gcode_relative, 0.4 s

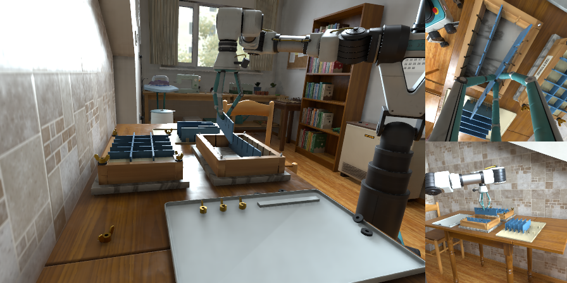R 407 -545 160, -1 0 -100, 63 -78 -1, 9, tips 0 -7 200, 11 6 200, -11 6 198. Base. Camera 1143 -177 288, -85 -47 -26, -49 87 5

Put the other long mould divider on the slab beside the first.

G91 G1 X12.7 Y13.7 Z-12.1 A0.2 B0.1 C2.2 S0.0
